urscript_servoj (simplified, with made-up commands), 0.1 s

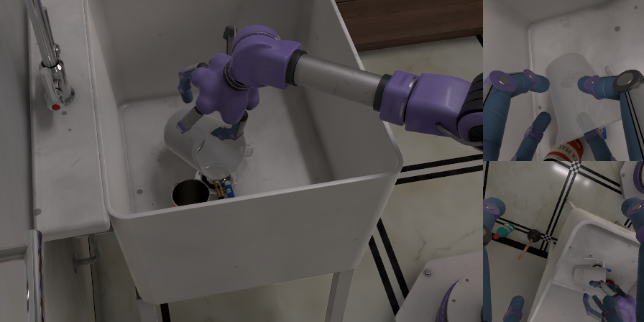R joints 46 -6 67 115 149 20, 709 -203 393, 0 0 -100, -20 98 0, 195, tips 0 -110 179, 109 0 179, 0 109 179, -109 0 179. L joints 29 -9 56 160 65 -123, 764 122 159, 48 -13 -87, -32 -95 -3, 62, tips 0 40 179, 40 0 179, 0 -41 179, -41 0 179. Camera 329 986 1233, 23 -57 -79, -92 -38 1
right: servoj([0.8052, -0.0981, 1.1700, 1.9994, 2.6046, 0.3423])
right: rq_move(0)
right: set_thumb([0.000, -0.110, 0.179])
right: set_index([0.109, 0.000, 0.179])
right: set_middle([0.000, 0.109, 0.179])
right: set_ring([-0.109, 0.000, 0.179])
left: servoj([0.4992, -0.1638, 0.9741, 2.7905, 1.1360, -2.1542])
left: rq_move(174)
left: set_thumb([0.000, 0.040, 0.179])
left: set_index([0.040, 0.000, 0.179])
left: set_middle([0.000, -0.041, 0.179])
left: set_ring([-0.041, 0.000, 0.179])

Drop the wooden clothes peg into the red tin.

right: servoj([0.8054, -0.0977, 1.1698, 2.0004, 2.6045, 0.3426])
left: servoj([0.5533, -0.1710, 0.9038, 2.7938, 1.0870, -2.1260])
left: set_thumb([0.000, 0.041, 0.179])
left: set_index([0.040, 0.000, 0.178])
